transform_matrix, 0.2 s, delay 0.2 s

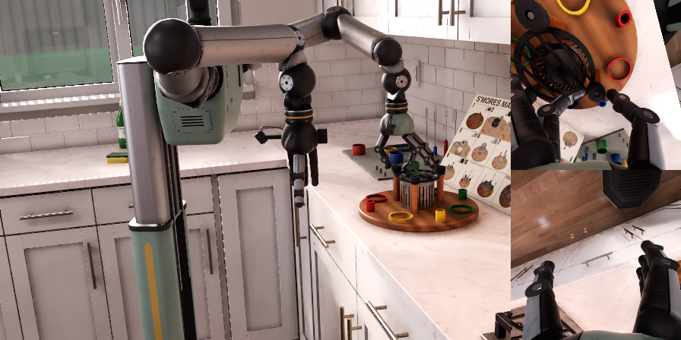R 338 -359 192, 0 0 -100, 0 100 0, 126, tips 0 -75 145, 23 74 147, 0 74 147, -23 74 147. L 566 70 129, 0 0 -100, -94 35 0, 32, tips 0 26 145, 23 -102 129, 0 -24 146, -23 -102 129. Base. Camera 455 -1612 573, -16 95 -26, 99 15 -7
right matrix: -1.000 0.001 -0.003 0.338 0.001 1.000 0.000 -0.359 0.003 0.000 -1.000 0.192; gripper: 0.126; thumb: 0.000 -0.075 0.145; index: 0.023 0.074 0.147; middle: 0.000 0.074 0.147; ring: -0.023 0.074 0.147
left matrix: -0.348 -0.938 -0.001 0.566 -0.938 0.348 0.002 0.070 -0.002 0.002 -1.000 0.129; gripper: 0.032; thumb: 0.000 0.026 0.145; index: 0.023 -0.102 0.129; middle: 0.000 -0.024 0.146; ring: -0.023 -0.102 0.129
base: 0.000 0.000 0.000

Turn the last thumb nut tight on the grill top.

right matrix: -1.000 0.001 -0.003 0.338 0.001 1.000 -0.001 -0.359 0.003 -0.001 -1.000 0.192
left matrix: -0.436 -0.900 -0.003 0.565 -0.900 0.436 0.004 0.071 -0.003 0.004 -1.000 0.129; gripper: 0.023; thumb: 0.000 0.022 0.145; middle: 0.000 -0.020 0.146
